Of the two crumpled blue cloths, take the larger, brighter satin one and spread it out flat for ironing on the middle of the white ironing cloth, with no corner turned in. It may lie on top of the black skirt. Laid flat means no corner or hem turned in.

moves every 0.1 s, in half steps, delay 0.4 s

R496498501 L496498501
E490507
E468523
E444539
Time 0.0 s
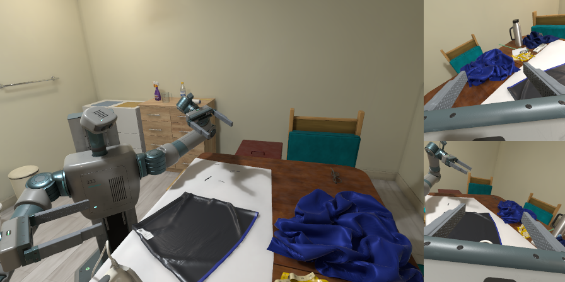C522 R423594373580507560560492421128e331656369 L507587503564529429424516438128e488622610

E433547
E446538
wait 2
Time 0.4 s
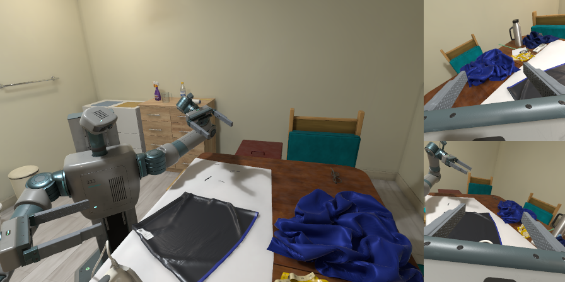C522 R423594373580507560560492421128e331656369 L507587503564529429424516438128e488622610

hold
hold
hold
hold
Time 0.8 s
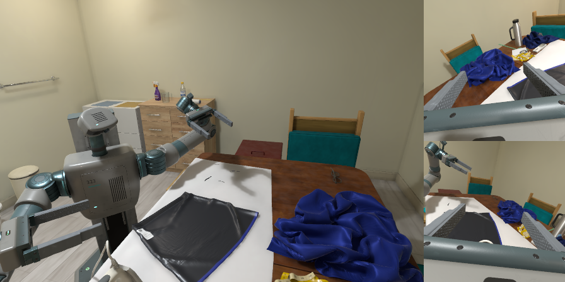C522 R423594373580507560560492421128e331656369 L507587503564529429424516438128e488622610

L522506486501494506491
L548516470505490513482
L577528453507484521500
L594534443510480527492
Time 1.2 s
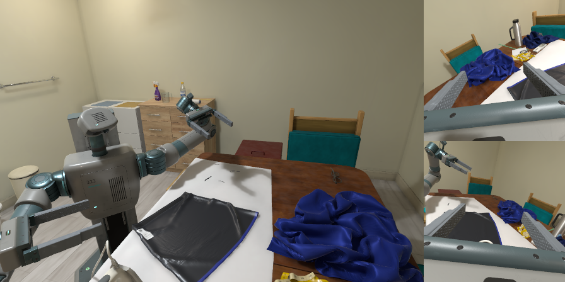C522 R423594373580507560560492421128e331656369 L507587503564529429424516438128e488622610

L604538436509476529500
L608540430510476531491e571446415
L598542428508476528500e580466403
L587542429506478524494e574474404
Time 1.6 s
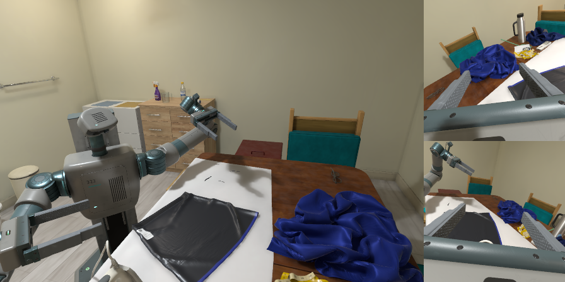C522 R423594373580507560560492421128e331656369 L519591495566540436428510432102e492615606

L573544428502480517500e551468421
L557544424500482513494
L545550418497482508500
L533554412497482506500
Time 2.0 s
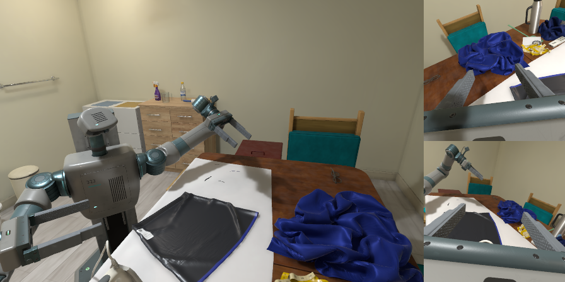C522 R423594373580507560560492421128e331656369 L536598484566553447436502423087e504608592

L526562407496484502495e500410436
L519566404498484501500e486380426
L513572400497484499495e478368407
L508576399497484499500e486376383
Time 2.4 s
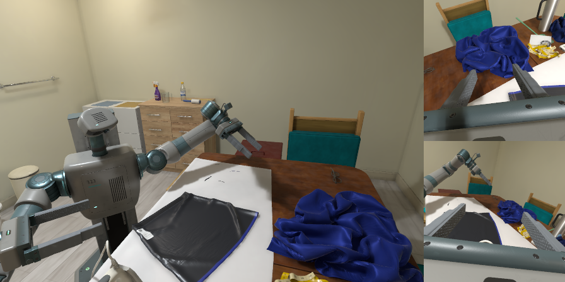C522 R423594373580507560560492421128e331656369 L543606472568557453443499418081e507599582

L504582396499484498495e500402360
L501586395499484498500
L499588396499484498495
L496586398498484496500
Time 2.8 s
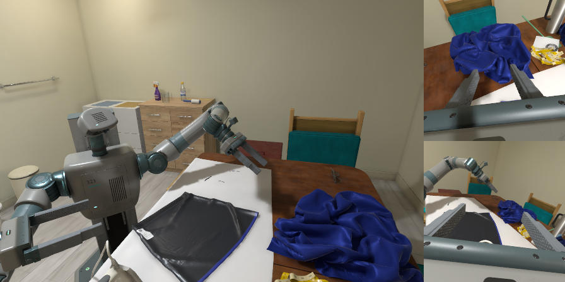C522 R423594373580507560560492421128e331656369 L546617457572557460452498412071e505579569

L493582402500486496495
L492578407500486496500e512502335
L491574414501488497495e519526352
L491566423501488497500e528546372
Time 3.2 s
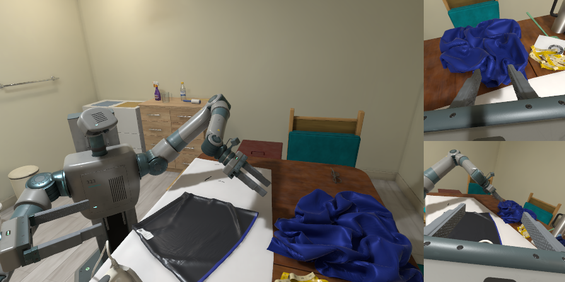C522 R423594373580507560560492421128e331656369 L547631440576556467461498408061e506568543

L495558435499490498495e529556392
L494548446499492498500e529560414
L496536459499494498500e525554437
L499520476499496498500e515538460
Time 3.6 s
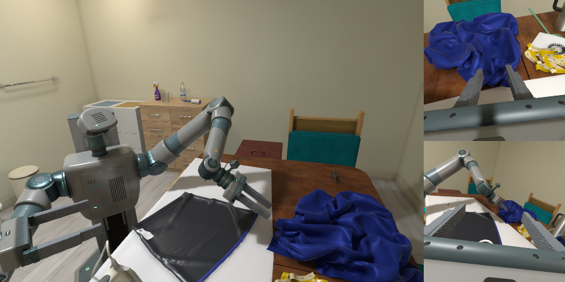C522 R423594373580507560560492421128e331656369 L547644426580555474469500405051e509570519

L499508489
hold
hold
hold
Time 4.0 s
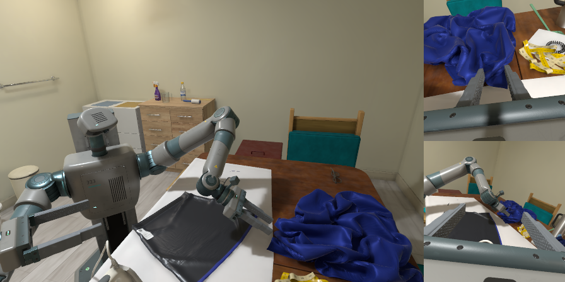C522 R423594373580507560560492421128e330656369 L546651418581554478473500404046e513578507

hold
hold
L496496502
L496494502
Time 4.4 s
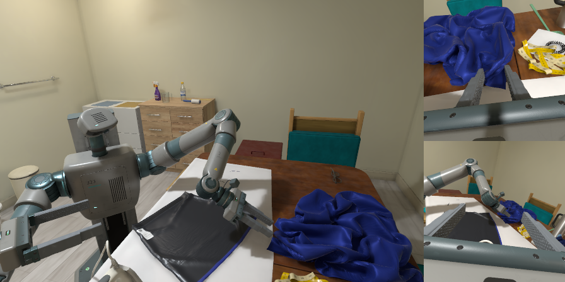C522 R423594373580507560560492421128e331656369 L546651418581554478473500404046e513579507

hold
hold
hold
R502494504501502502497 L509516500500496500497
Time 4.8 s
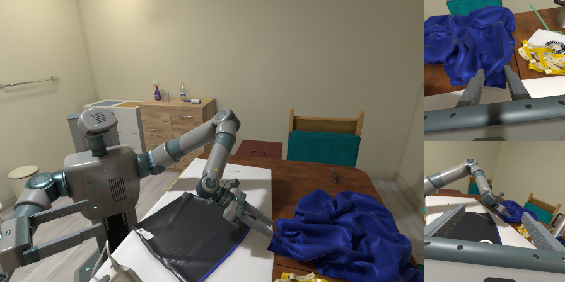C522 R423594373580507560560492421128e331656369 L546651418581554477473500404046e513579507

R506488506503502505500 L519536497500490500496
R511484508504502507497 L527556495501486502500
R514480509505502509494 L528564494501486502500
R515478510506504511500 L524568494500486500500
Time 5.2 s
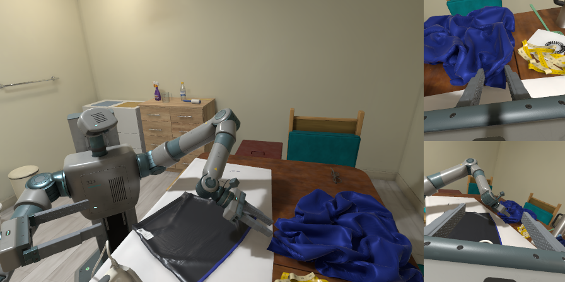C522 R423594373580507560560492420125e331656369 L546651418581554478474500404043e513579507

R513474511506504511497 L520566496499488498500e507542449
R514472513507504512500 L514560497499490498500e507540453
R515470510507504512500 L510550497500492500497e507538462
R517468511507504514500 L504534500499494503500e503522476
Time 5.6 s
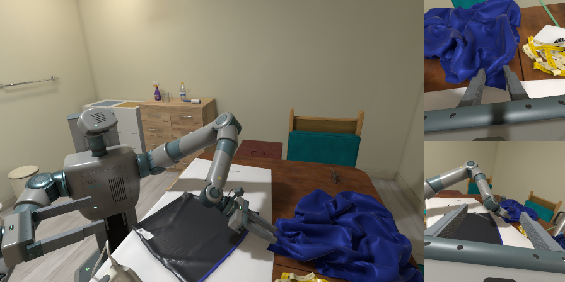C522 R426591374580510559559498419116e332652368 L551663417583554485482500402042e513583500

R518468513506504515494 L501524502501496506490e503514489
R521470514507504517500 L502524504501498511490
R524468512508504516500 L502524504502500512490
R525468514508504516500 L502524504503502514490
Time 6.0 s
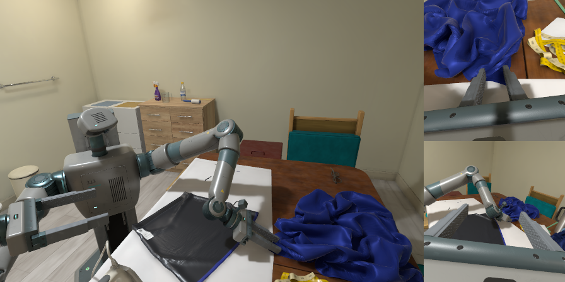C522 R428586376581514558557505418110e333646367 L553668416584553489487499401030e514588494

R525468514508506516495 L502524504503502514490
R525468514508506516500 L502524504502500517490
R526468516508506516497 L502524504502500517494
R528470515508506516500 L502524504502500517494
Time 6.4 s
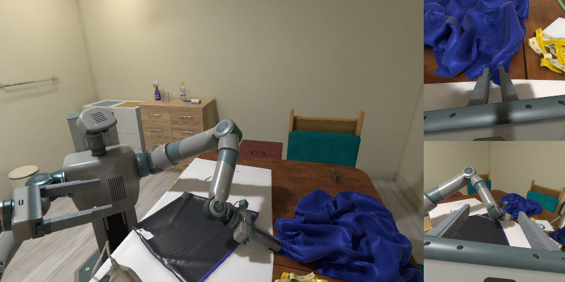C522 R431582378580518557555514418105e335638367 L553668416582556489487500401011e514588494

R529472516508508516497 L501522506503500514500
R532474517508508516500 L495512507503502510500
R532474517508508516497 L485504510503504505500
R532476517508508516500 L467500515501506502500
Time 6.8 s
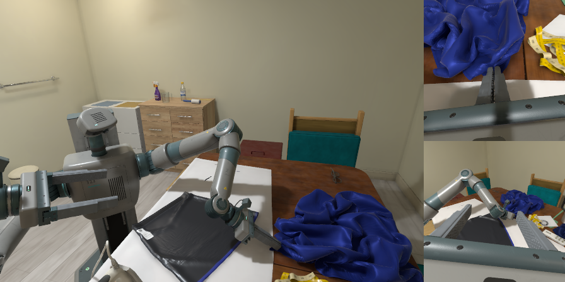C522 R435577380580522555551522417102e338631368 L553668415579560489487499401003e515587496

R528478519507510514497 L449498518500508500500
R528480519508510511500 L433496519499510498500
R528484519507512510497 L424494520501510497500
R530488518507512510500 L428494518501508497500
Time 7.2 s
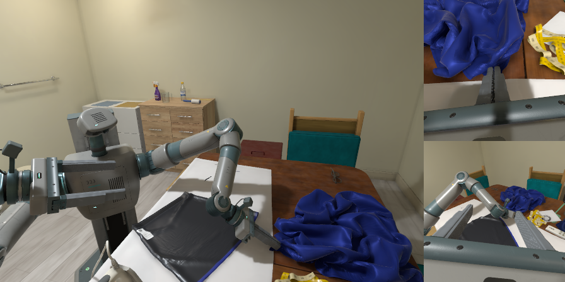C522 R440574382580527553545530416096e341623369 L551668416578562489486500401003e515586497

R531492520507512510496 L440496516501508497517e494494494
R534496521505514509500 L460498510500504496500
R536502522505516509496 L479500507499502494526
R541510521503520510500 L490498503498500492500
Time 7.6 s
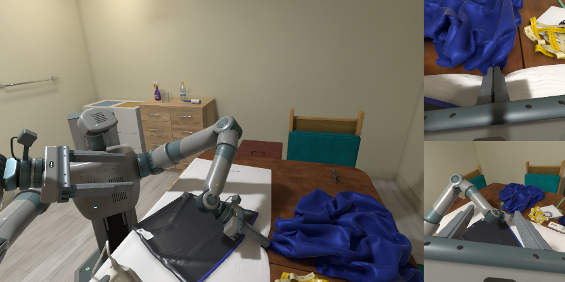C522 R446571386582531549537538415086e343618370 L540668419578560484480500402003e514584498

R543514522503524510496 L496494502498500492500
R547520525501526511500 L497482504
R551524527501530511496 L498464505499500498504
R554530530499532512500 L501442511
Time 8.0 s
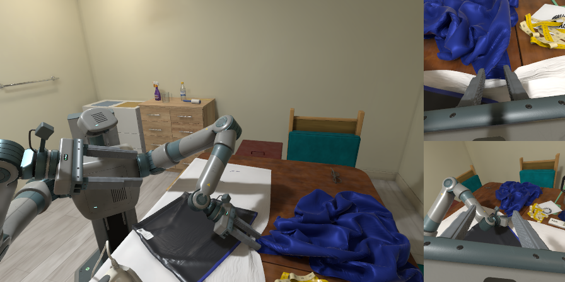C522 R451571388584533543528541413082e345616371 L536668420580558483479500402042e513583497

R556534529499534512496e521484509 L503426514
R557538531498534513500 L502420517
R559542530496534514497 L504426520499500498503e496476543
R559546530495534512500 L509440525e502486542
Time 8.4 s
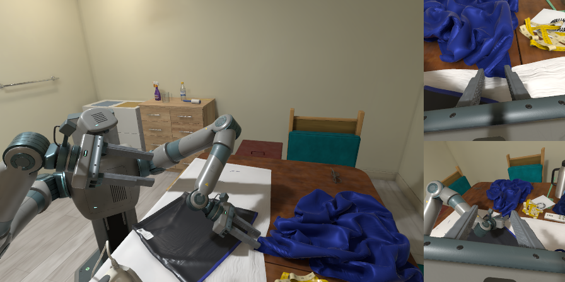C522 R460575392587539530512543411074e346613372 L536664421581556482479500402046e512581499

R561546529495534512496 L517456532499498498500e505494543
R560548532494532510500 L526466541502494499500e508498545
R559548530494530510496 L534470552502492499500
R557550531494528510500 L542472562502488499500
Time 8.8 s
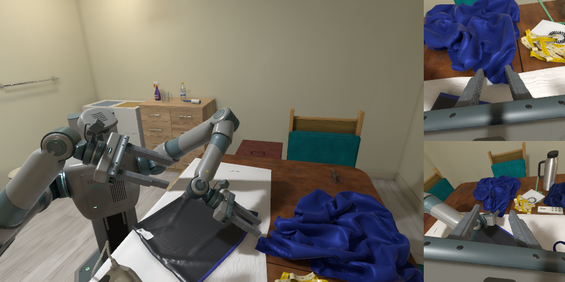C522 R470582397588546513491542410067e350609374 L537652424581556482478499402049e511577506

R556548529494524510496 L549474567499486498504
R556550529493520508500 L554476573499484498500
R553548528492514506500 L559480573499484498500e518522563
R552552527491508505500 L562482574501484497500
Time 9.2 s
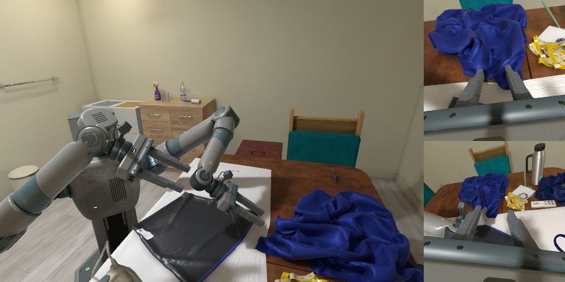C522 R480590402586551496474538411059e358604378 L542647431582556485482500402049e513576515

R553554524491504505500 L561484572501484497500
R556560525488500504500 L560488566501484497500
R558566524488496504496 L556490559499484498503
R558572524486492503500 L554496551499486498500
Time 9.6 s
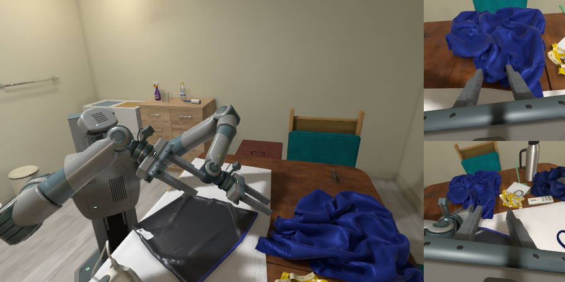C522 R490599407583554486464532413055e366602383 L553644444583555493491500400053e515579526

R560578523486490503500 L554498546499486498500e511526526
R561582522486488503500 L552502543501486497500e512526519
R561586522484486504500 L554506542501486497500
R561584522484484504500 L554512542501486497500
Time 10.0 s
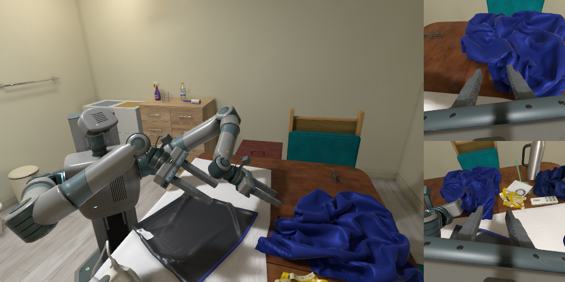C522 R499609410582555484464527410051e374606387 L562643452584555499499500400056e517582534

R560586520484484504497 L554514542501486497503
R558584519484484504500 L553514540499486498500
R556582516484484504500 L552516538499486498500
R551578516485482501500 L548518536500486500500
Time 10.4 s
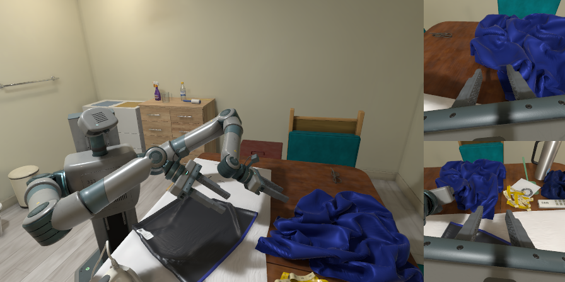C522 R511624414581556485471517406051e381613390 L572645460584554506507500400056e518586538

R548572513486484503497 L545516533502488499500
R543566513488486502500 L541514530501490497500
R538558512488488502500 L535512527501490497500
R531550511491488500500 L530510523499492498500
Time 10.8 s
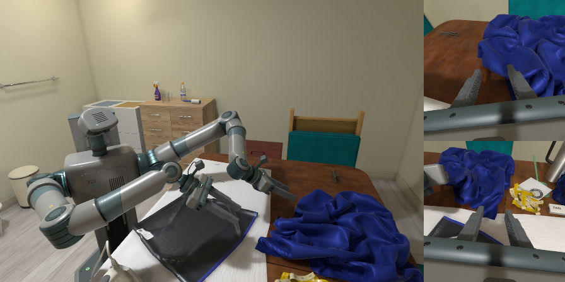C522 R520638416581557488480508402045e387620394 L581648466583554513515500401059e520589539

R524538508494492501500 L524508519500494500500
R514524506496494500500 L514504513500496500500e506514499
hold
hold
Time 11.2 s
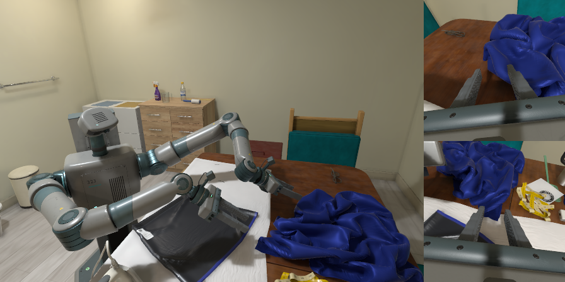C522 R526647418581557490486502401045e392625397 L586650470583553517520500402059e521591540

R497498499 L498496501
hold
hold
hold
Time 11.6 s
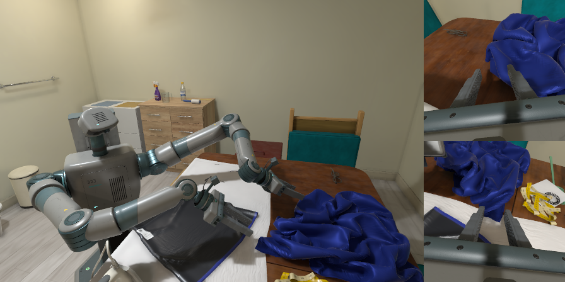C522 R528650418582557491489500401045e393627399 L588651471583553518522500402059e521593540

hold
R496494502 L497496499
R495494503
hold
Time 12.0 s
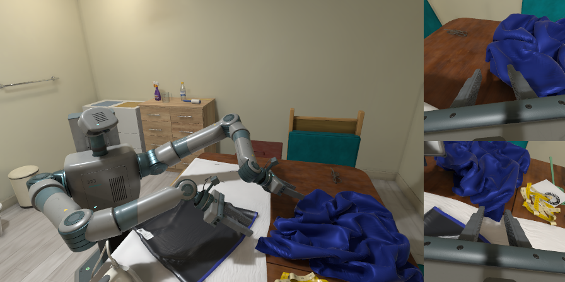C522 R528650418582557491489500401045e393627399 L588651471583553518522500402059e521593540

R496496500
hold
hold
Le497490490
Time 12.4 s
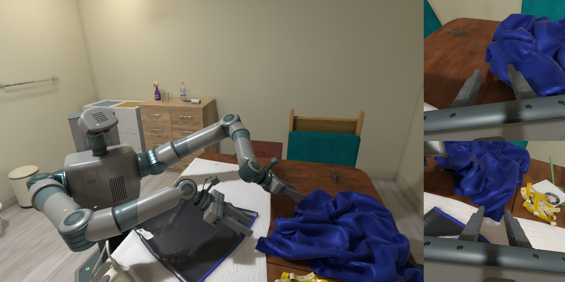C522 R528650418582557491489500401045e393627399 L588651471583553518522500402059e521593540

Le487468484
Le479448473
Le473436467
Le469432462
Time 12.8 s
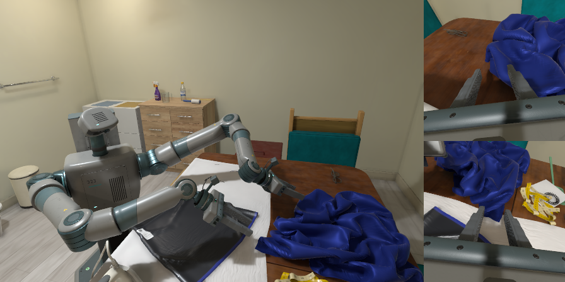C522 R528650418582557491489500401045e393627398 L588651471583553518522500402059e521593540

L496496502e466432457
Le471446463
hold
hold
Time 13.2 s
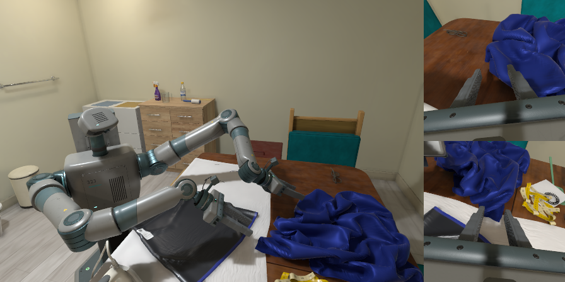C522 R528650418582557491489500401045e393627398 L588651471583553518521500402059e517583536

hold
hold
hold
R500500500 L504496507500506500495
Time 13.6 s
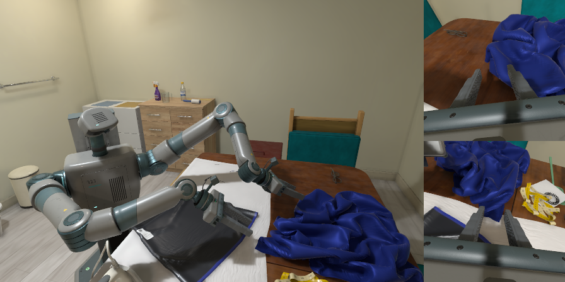C522 R528650418582557491489500401045e393627399 L588651471583553518522500402059e513576532

R504502500 L509498513500514500489
R507504501499500498500 L514500522500522500500
R510506502500502496497 L516500526500528500494
R511506499499502494500 L518500526500534500500
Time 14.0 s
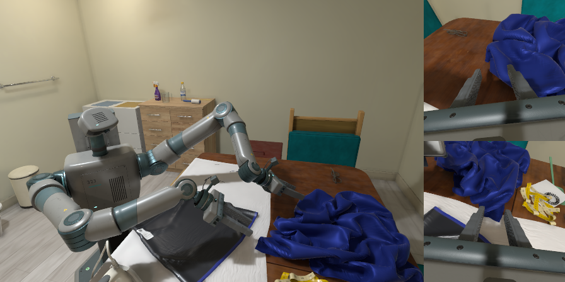C522 R528650418582557491489500401045e393627399 L588651471583553518521500402054e513576533

R512508498 L520500525500536500494
R514508497499500494500 L524502524500538500500
R517510498 L525504518500538500496
R517512498499500494500 L527508513501540502500
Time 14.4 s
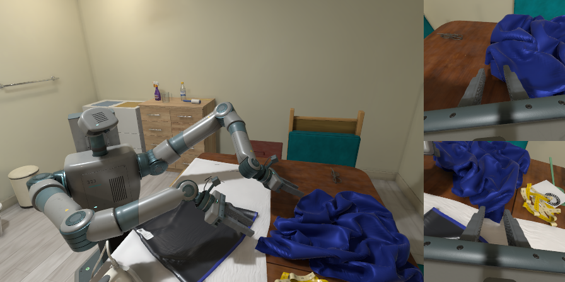C522 R530651418582556490488500401042e394628399 L591652475584553506507500400042e514580545

R517510498 L528510510501542502496
R514512497499500494500 L529512507501544502500
R514512497 L528516506499546503496
R512514498500500496500 L525520505499544503500
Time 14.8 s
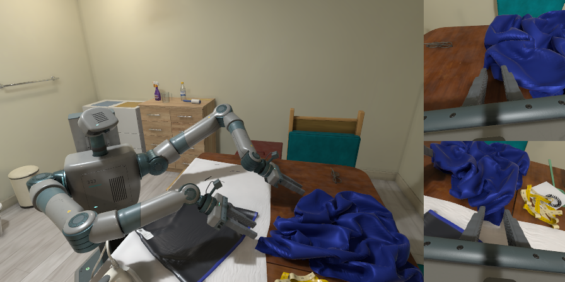C522 R533653417584553490488500401042e395630401 L596653478583554486483500401028e512586561

R512516496500500496500 L522524504501542502500
R511518499500498496500 L521528498500538500500
R509520500500496496500 L522532491499532498500
R509526500500494496500 L519540485499526498500
